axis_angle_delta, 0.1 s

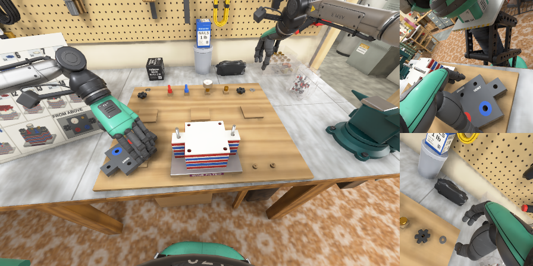R 725 -200 135, 2 0 -100, 99 11 2, 46, tips 15 16 124, 24 77 125, 6 77 125, -10 40 66, -22 39 60. L 355 222 54, -1 0 -100, 57 82 -1, 96, tips 15 19 119, 20 -109 123, 4 -114 121, -13 -114 118, -28 -111 98. Base. Head 3 44. Camera 115 5 395, 66 4 -75, 5 -100 0

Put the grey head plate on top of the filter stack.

right position: 0.0 0.0 0.0; gripper: 5.6; thumb: -0.1 -1.7 0.1; index: -0.5 1.9 0.1; middle: -0.1 -2.6 -2.0; ring: 0.0 0.0 0.0; little: 0.1 0.0 -0.1
left position: 0.0 0.0 0.0; thumb: 0.0 0.0 0.0; index: 0.1 -0.4 -0.3; middle: 0.0 0.0 0.0; ring: 0.0 -0.1 0.0; little: 0.0 0.0 0.0
base: 0.0 0.0 0.0
head: 0.0 -0.1
